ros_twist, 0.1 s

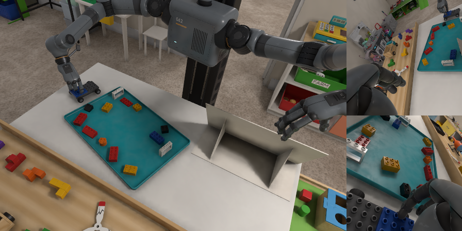R 530 -356 814, -3 -4 -100, 33 94 -5, 21, tips 15 19 123, 26 69 123, 6 45 64, -14 43 56. L 459 563 1161, 0 0 -100, -62 78 0, 96, tips 17 13 122, 29 -106 123, 6 -107 125, -18 -107 121. Base. Camera 1008 501 1607, -59 -36 -72, -59 80 8

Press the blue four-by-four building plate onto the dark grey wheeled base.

right_twist: {linear: {x: 0.001, y: -0.007, z: 0.009}, angular: {x: 0.34, y: -0.10, z: 0.01}}
right_gripper: {position: 0.006}
right_thumb: {thumb_x: 0.000, thumb_y: 0.000, thumb_z: 0.000}
right_index: {index_x: 0.000, index_y: 0.000, index_z: 0.000}
right_middle: {middle_x: 0.000, middle_y: 0.000, middle_z: 0.000}
right_ring: {ring_x: 0.000, ring_y: 0.000, ring_z: 0.000}
left_twist: {linear: {x: 0.000, y: 0.000, z: 0.000}, angular: {x: 0.00, y: 0.00, z: 0.00}}
left_gripper: {position: 0.096}
left_thumb: {thumb_x: 0.000, thumb_y: 0.000, thumb_z: 0.000}
left_index: {index_x: 0.000, index_y: 0.000, index_z: 0.000}
left_middle: {middle_x: 0.000, middle_y: 0.000, middle_z: 0.000}
left_ring: {ring_x: 0.000, ring_y: 0.000, ring_z: 0.000}
cmd_vel: {linear: {x: 0.000, y: 0.000}, angular: {z: 0.00}}
